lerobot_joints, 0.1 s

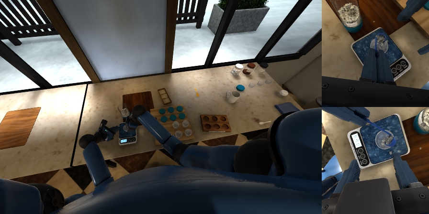R joints -36 15 86 17 -84 -43, 460 139 159, 7 41 -91, 98 -17 0, 66. L joints 24 -11 108 40 -77 109, 462 233 153, 54 -44 -72, -69 -72 -7, 6. Torso joints 770. Base. Head -10 57. Camera 99 -12 922, 53 -10 -84, -18 -98 0
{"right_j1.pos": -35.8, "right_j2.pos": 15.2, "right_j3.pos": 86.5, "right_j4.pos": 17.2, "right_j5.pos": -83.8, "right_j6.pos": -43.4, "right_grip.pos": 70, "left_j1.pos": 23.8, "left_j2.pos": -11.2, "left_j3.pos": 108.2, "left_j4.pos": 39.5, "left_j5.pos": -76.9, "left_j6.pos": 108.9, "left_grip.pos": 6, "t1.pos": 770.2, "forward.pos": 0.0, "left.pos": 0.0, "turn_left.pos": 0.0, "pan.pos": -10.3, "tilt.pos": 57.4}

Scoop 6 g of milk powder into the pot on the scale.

{"right_j1.pos": -35.8, "right_j2.pos": 15.2, "right_j3.pos": 86.4, "right_j4.pos": 17.2, "right_j5.pos": -83.7, "right_j6.pos": -43.4, "right_grip.pos": 70, "left_j1.pos": 29.9, "left_j2.pos": -12.3, "left_j3.pos": 102.1, "left_j4.pos": 51.4, "left_j5.pos": -73.9, "left_j6.pos": 98.0, "left_grip.pos": 0, "t1.pos": 770.2, "forward.pos": 0.0, "left.pos": 0.0, "turn_left.pos": 0.0, "pan.pos": -10.3, "tilt.pos": 57.3}
